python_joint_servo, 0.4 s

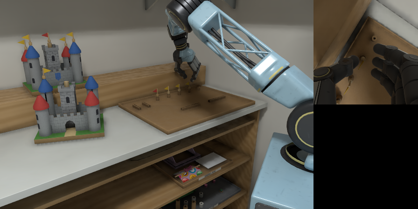R joints 9 54 -54 73 25 55 120, 677 -607 107, -8 -42 -91, -99 -6 11, 27, tips 0 -26 176, 30 24 178, 0 24 178, -30 24 178. Torso joints 395. Camera 115 728 455, 47 -81 -34, -87 -50 -2
arm.servo_j([0.161, 0.948, -0.949, 1.271, 0.435, 0.958, 2.098])
arm.gripper.move(0.027)
arm.move_thumb(0.000, -0.026, 0.176)
arm.move_index(0.030, 0.024, 0.178)
arm.move_middle(0.000, 0.024, 0.178)
arm.move_ring(-0.030, 0.024, 0.178)
torso.move(0.395)

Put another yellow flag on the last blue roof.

arm.servo_j([0.148, 0.963, -0.948, 1.298, 0.429, 0.909, 2.085])
arm.move_index(0.030, 0.023, 0.178)
arm.move_ring(-0.030, 0.023, 0.178)
